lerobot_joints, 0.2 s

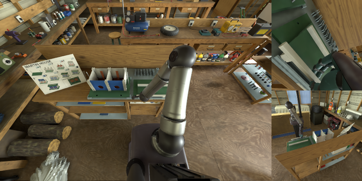R joints 7 50 27 128 -130 54 123, 465 31 58, 6 -37 -93, 100 2 5, 12, tips 15 32 125, 24 59 126, 6 59 126, -10 40 66, -21 39 60. Torso joints 795. Base. Head 0 56. Camera 14 154 808, 56 0 -83, 0 -100 0
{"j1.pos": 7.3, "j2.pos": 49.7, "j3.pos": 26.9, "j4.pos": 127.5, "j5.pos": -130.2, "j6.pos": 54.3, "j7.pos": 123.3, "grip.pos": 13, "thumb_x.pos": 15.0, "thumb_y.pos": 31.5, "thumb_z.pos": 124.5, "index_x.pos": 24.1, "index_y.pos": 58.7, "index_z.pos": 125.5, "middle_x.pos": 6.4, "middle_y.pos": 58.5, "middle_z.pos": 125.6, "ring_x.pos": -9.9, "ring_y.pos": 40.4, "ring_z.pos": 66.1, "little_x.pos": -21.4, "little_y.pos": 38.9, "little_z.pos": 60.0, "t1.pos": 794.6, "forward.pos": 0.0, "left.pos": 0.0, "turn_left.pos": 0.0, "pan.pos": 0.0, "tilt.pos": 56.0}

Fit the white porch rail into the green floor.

{"j1.pos": 7.3, "j2.pos": 49.8, "j3.pos": 26.8, "j4.pos": 127.5, "j5.pos": -130.3, "j6.pos": 54.3, "j7.pos": 123.3, "grip.pos": 0, "thumb_x.pos": 16.6, "thumb_y.pos": 50.4, "thumb_z.pos": 118.5, "index_x.pos": 22.0, "index_y.pos": 52.1, "index_z.pos": 123.0, "middle_x.pos": 5.5, "middle_y.pos": 51.4, "middle_z.pos": 122.1, "ring_x.pos": -9.9, "ring_y.pos": 40.4, "ring_z.pos": 63.2, "little_x.pos": -20.4, "little_y.pos": 38.9, "little_z.pos": 57.0, "t1.pos": 794.6, "forward.pos": 0.2, "left.pos": 0.1, "turn_left.pos": 0.0, "pan.pos": 0.0, "tilt.pos": 56.0}
